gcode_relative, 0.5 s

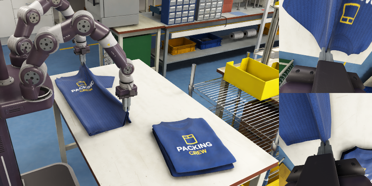R 448 -302 896, 0 1 -100, 100 1 0, 5. L 431 321 896, 1 0 -100, -100 -2 -1, 4. Base. Camera -55 -1338 1637, 42 76 -49, 88 -48 2

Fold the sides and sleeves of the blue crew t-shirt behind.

T1 G91 G1 X-27.9 Y-0.4 Z32.1 A0.0 B0.0 C0.0 S6.7
T2 G91 G1 X-27.3 Y0.6 Z32.5 A0.0 B0.0 C0.0 S0.0
